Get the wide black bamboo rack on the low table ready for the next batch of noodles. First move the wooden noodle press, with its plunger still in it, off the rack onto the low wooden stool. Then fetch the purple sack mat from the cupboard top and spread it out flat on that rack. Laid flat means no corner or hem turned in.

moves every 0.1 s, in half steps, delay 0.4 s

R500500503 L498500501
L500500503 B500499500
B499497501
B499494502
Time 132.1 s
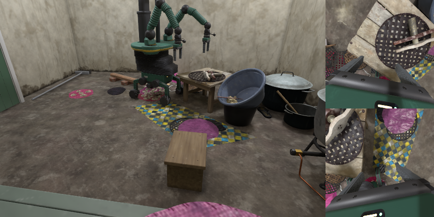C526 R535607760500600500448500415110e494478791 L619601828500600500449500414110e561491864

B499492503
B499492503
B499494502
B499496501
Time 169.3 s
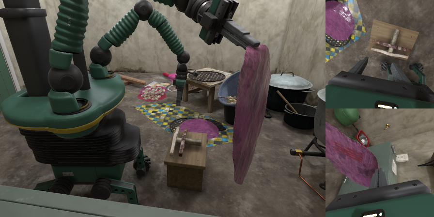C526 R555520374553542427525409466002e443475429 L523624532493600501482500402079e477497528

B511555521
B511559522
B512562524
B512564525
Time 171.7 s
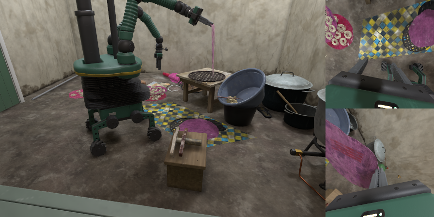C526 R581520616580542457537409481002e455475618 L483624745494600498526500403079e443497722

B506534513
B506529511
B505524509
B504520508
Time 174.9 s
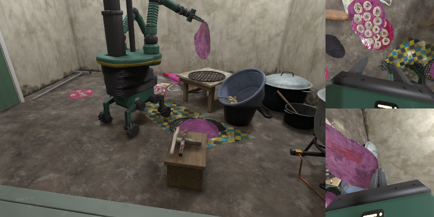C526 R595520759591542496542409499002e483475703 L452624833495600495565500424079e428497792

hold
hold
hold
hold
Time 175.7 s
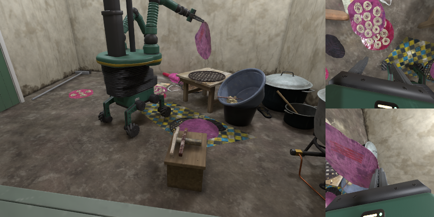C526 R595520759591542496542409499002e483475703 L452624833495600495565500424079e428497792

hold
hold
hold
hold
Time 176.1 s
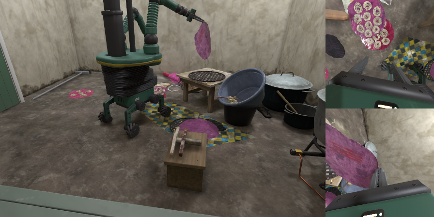C526 R595520759591542496542409499002e483475703 L452624833495600495565500424079e428497792

Re509500495
hold
Re515500490
R502500503
R515508506500498500500
R528522519502494499500
R546536529500492497500
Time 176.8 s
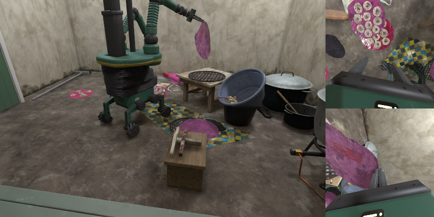C526 R595520759591542496542409499002e485475702 L452624833495600495565500424079e428497792

R562550540499490496500
R571558548502488496500
R573560550502486496500e554542554
R574558548502486496500
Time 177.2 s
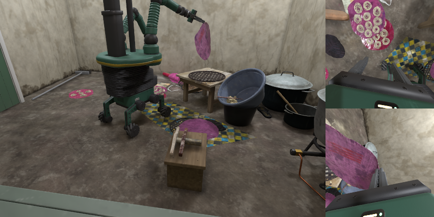C526 R600523761591542498542409499002e489477706 L451624833495600496565500424079e428497792

R575558550501486494500
R575560553501486494500
R574560551501486494500
R574560548502486496500
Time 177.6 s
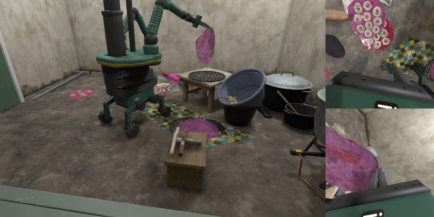C526 R615536771592540505540408502002e500486718 L452624833495600496565500424079e428497792

R571558548502486496500
R565558546502488496500
R546560535500488497500
R512564516500490500500
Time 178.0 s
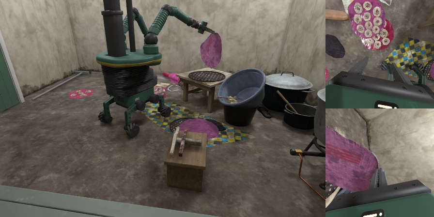C526 R631549782592537513537407506002e512500728 L452624833495600496565500424079e428497792

R476566496500494503500e486514521
R444568478498498504500e465488520
R430570466498500507500
R423572461497502510500
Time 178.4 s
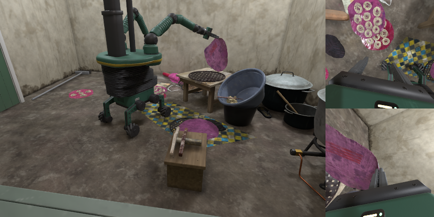C526 R643563790591536520535407508002e520514733 L452624833495600496565500424079e428497792

R425574460497502510500
R426576462499500508500
R426576465499500508500
R427574463498500507500
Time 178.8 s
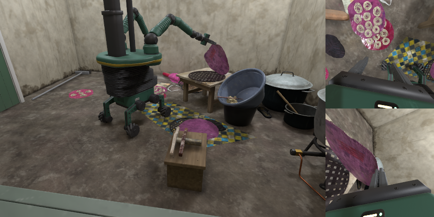C526 R632578786589540522538408509002e513510736 L452624833495600495565500424079e428497792

R427574463498500507500
R427576463499500508500
R429578465499502508500
R433582467497502510500
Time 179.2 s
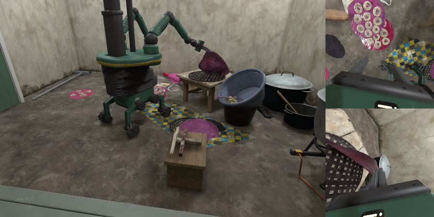C526 R616595778587545521544411511002e511507734 L452624833495600495565500424079e428497792

R438584470496500508500
R441588471496500508500e506542523
R441588471497500510500e506546523
R444586471497500510500e509550521
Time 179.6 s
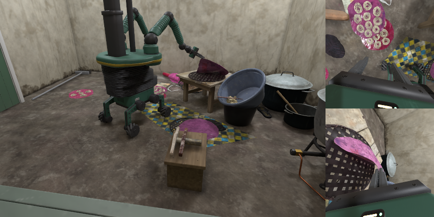C526 R601612771584550520549413511002e512510736 L452624833495600495565500424079e428497792

R446582474499500508500e509550518
R453574476499500508500e508550517
R462564481499500508500
R470554485
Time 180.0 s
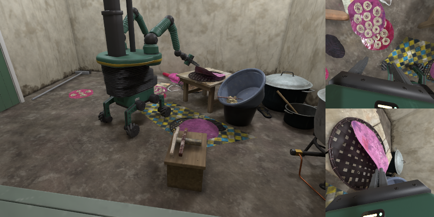C526 R588631765581555519554417513002e513519740 L452624833495600495565500424079e428497792

R477544487498500504500
R484528492
R491516495500500503500
hold
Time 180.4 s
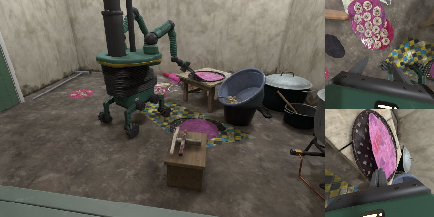C526 R579646760578560519558420514002e515529744 L452624833495600495565500424079e428497792

R499500498
hold
hold
hold
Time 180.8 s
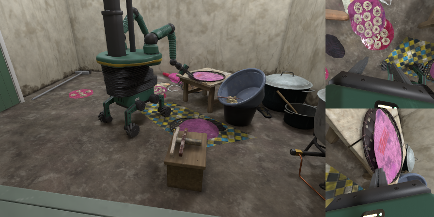C526 R576652759577561518560421514002e515533744 L451624833495600495565500424079e428497792

hold
R501496502
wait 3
R499498498500498500512
hold
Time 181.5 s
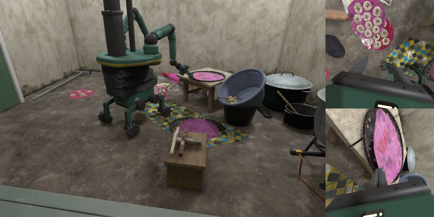C526 R576652759577561518560421514002e515533744 L452624833495600495565500424079e428497792

hold
R500496500
R497494500500500500504
R493490498
R485482494500500500514
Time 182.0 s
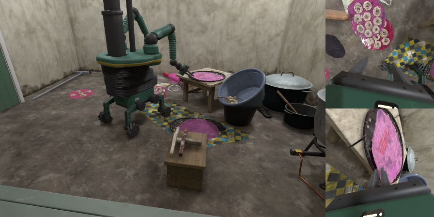C526 R576652759577561519560421515014e515533744 L452624833495600495565500424079e428497792

R477468493
R472454494500500503521
R478440495499502508500
R485426497497502512528
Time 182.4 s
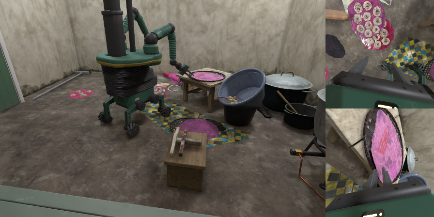C526 R575651759577561519560421515025e515531744 L452624833495600495565500424079e428497792

R493412498495500517500
R502408499497500518514e469396448
R506410498497500518500
R504422499495500517500
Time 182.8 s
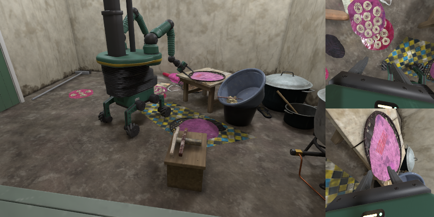C526 R570641758574564518563424515059e512516740 L452624833495600495565500424079e428497792

R501444502496500511500
R501466502498500507500
R502484499
hold
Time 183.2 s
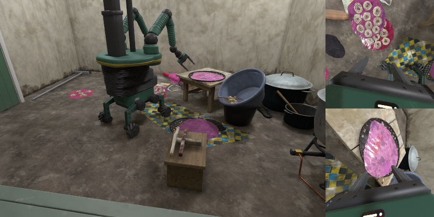C526 R570623757566574516572433517080e505497729 L451624833495600495565500424079e428497792

hold
hold
R500496500
hold
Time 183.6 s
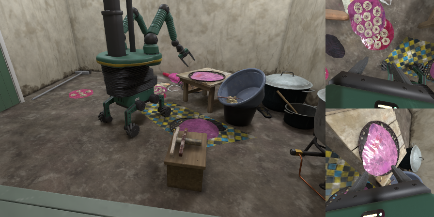C526 R570617758562577515575436518080e502493727 L452624833495600495565500424079e428497792

hold
hold
hold
hold
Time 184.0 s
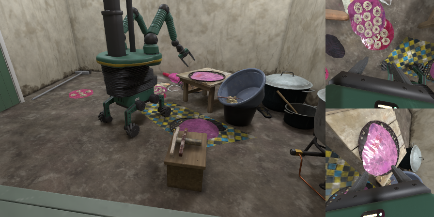C526 R570617758562577515575436518080e502493727 L452624833495600495565500424079e428497792

hold
hold
hold
hold
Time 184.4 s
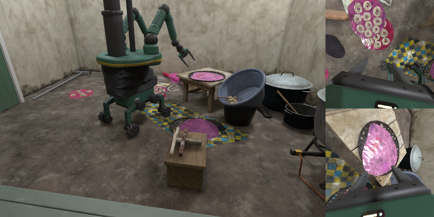C526 R570617758562577515575436518080e502493727 L452624833495600495565500424079e428497792

done
